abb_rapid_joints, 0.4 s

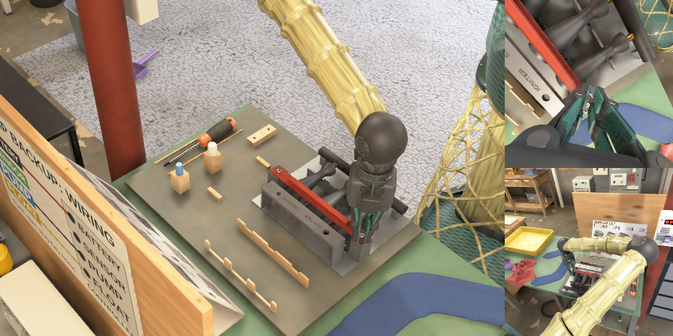R joints 112 48 60 117 97 71 -140, 667 -193 97, 0 0 -100, -40 92 0, 9. Torso joints 612. Camera 1481 71 1108, -59 -37 -72, -54 84 1
MoveAbsJ [111.6,47.8,59.8,116.5,96.6,71.4,-139.8], vmax, fine, tool0;
g_MoveTo 9.3;
Set_torso [612.4];

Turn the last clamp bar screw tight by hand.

MoveAbsJ [112.2,47.1,59.0,116.5,96.8,71.0,-121.5], vmax, fine, tool0;
g_MoveTo 0.0;
